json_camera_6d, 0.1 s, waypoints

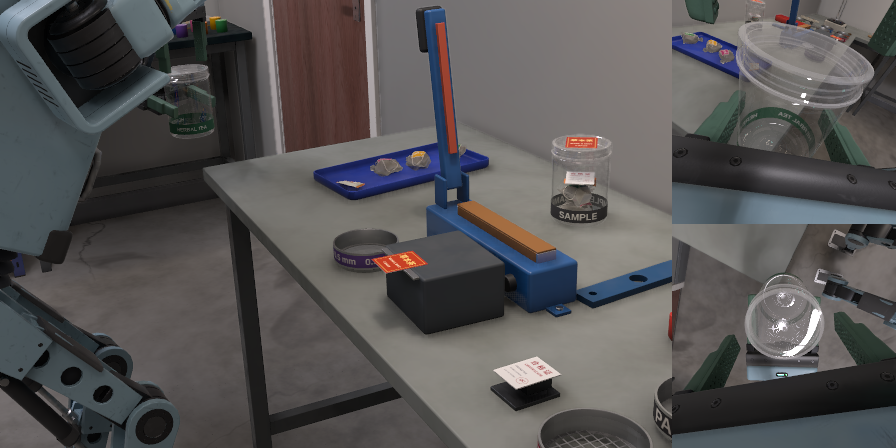R -284 -305 1650, 6 93 37, -45 35 -82, 104. L -274 -224 1677, 74 39 -55, -66 31 -68, 81. Base. Camera 527, -6 -93 -37
{"right": {"position": [-0.284, -0.305, 1.650], "rotation": [0.893, 0.118, -0.435, -0.447, 0.352, -0.822], "gripper": 0.104}, "left": {"position": [-0.274, -0.224, 1.677], "rotation": [0.101, -0.867, -0.488, -0.664, 0.306, -0.682], "gripper": 0.081}, "base": [0.000, 0.000, 0.000]}

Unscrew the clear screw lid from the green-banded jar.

{"right": {"position": [-0.284, -0.292, 1.656], "rotation": [0.881, 0.127, -0.456, -0.471, 0.349, -0.810], "gripper": 0.104}, "left": {"position": [-0.274, -0.224, 1.677], "rotation": [0.103, -0.867, -0.487, -0.662, 0.306, -0.684], "gripper": 0.076}, "base": [0.000, 0.000, 0.000]}
